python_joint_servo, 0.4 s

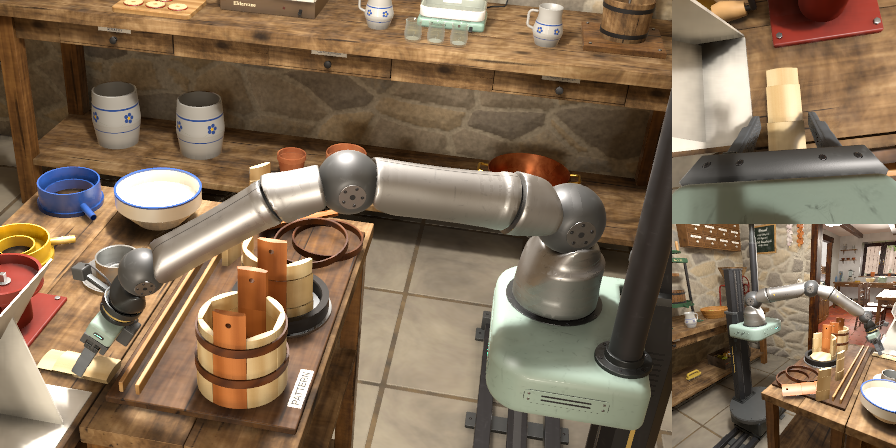R joints -19 73 -2 49 -16 31 34, 814 217 37, 50 -2 -87, -5 -100 0, 68. Torso joints 501. Base. Camera 187 1356 1042, 15 -85 -50, -98 -20 4
arm.servo_j([-0.338, 1.267, -0.040, 0.862, -0.283, 0.544, 0.590])
arm.gripper.move(0.068)
torso.move(0.501)
base.move(0.000, 0.000, 0.000)

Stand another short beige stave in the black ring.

arm.servo_j([-0.325, 1.363, -0.027, 0.721, -0.276, 0.587, 0.567])
arm.gripper.move(0.028)
